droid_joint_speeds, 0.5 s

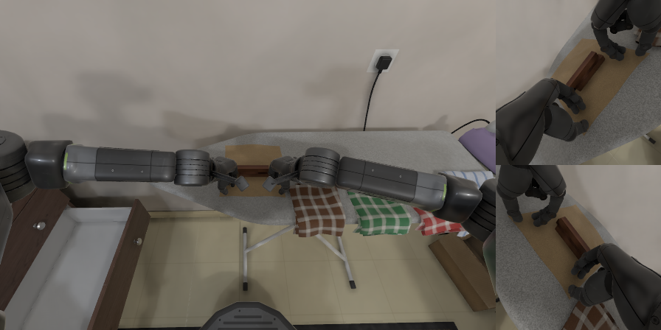R joints 63 42 -82 114 37 -66 56, 450 -92 905, 0 0 -100, 93 38 0, 17, tips 15 31 124, 23 63 125, 6 63 125, -10 40 66, -21 39 60. L joints 82 35 -105 112 39 -59 74, 450 59 902, 0 0 -100, -93 37 0, 17, tips 15 -31 124, 24 -63 126, 6 -63 125, -10 -40 66, -21 -39 60. Torso joints 346. Base. Head 0 49. Camera 75 0 1440, 65 0 -76, 0 -100 0

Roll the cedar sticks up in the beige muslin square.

[-0.03, 0.01, 0.00, -0.01, -0.03, 0.03, 0.01, 0.82, 0.000, 0.000, 0.000, 0.000, 0.000, 0.000, 0.000, 0.000, 0.000, 0.000, 0.000, 0.000, 0.000, 0.000, 0.000, -0.03, -0.01, 0.00, -0.02, -0.03, 0.01, 0.00, 0.82, 0.000, 0.000, 0.000, 0.000, 0.000, 0.000, 0.000, 0.000, 0.000, 0.000, 0.000, 0.000, 0.000, 0.000, 0.000, 0.000, 0.000, 0.000, 0.000, 0.00, 0.00]
